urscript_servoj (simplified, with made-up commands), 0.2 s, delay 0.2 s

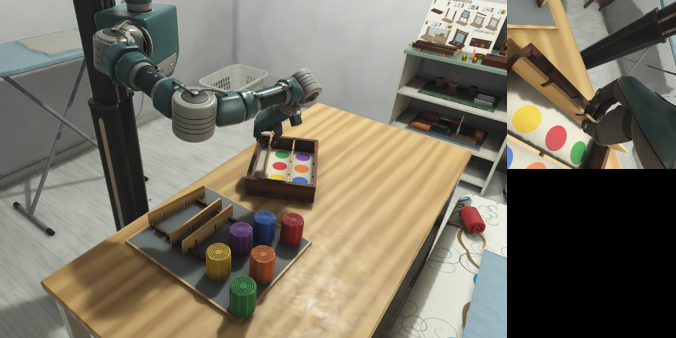R joints 80 32 -84 87 113 -101 -136, 472 -56 98, 7 28 -96, -98 -14 -11, 0, tips 16 41 123, 22 55 122, 5 55 121, -10 40 66, -21 39 59. Torso joints 635. Base. Camera 688 -1043 689, -21 80 -56, 96 28 4
servoj([1.3916, 0.5602, -1.4628, 1.5250, 1.9713, -1.7704, -2.3735])
rq_move(255)
set_thumb([0.016, 0.041, 0.123])
set_index([0.022, 0.055, 0.122])
set_middle([0.005, 0.055, 0.121])
set_ring([-0.010, 0.040, 0.066])
set_little([-0.021, 0.039, 0.059])
set_torso([0.635])
set_base([0.000, 0.000, 0.0000])

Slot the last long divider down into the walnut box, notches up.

servoj([1.3786, 0.5642, -1.4630, 1.5267, 1.9548, -1.7504, -2.3732])
set_thumb([0.018, 0.060, 0.115])
set_index([0.021, 0.046, 0.118])
set_middle([0.005, 0.047, 0.117])
set_ring([-0.010, 0.040, 0.065])
set_base([0.000, 0.000, -0.0002])
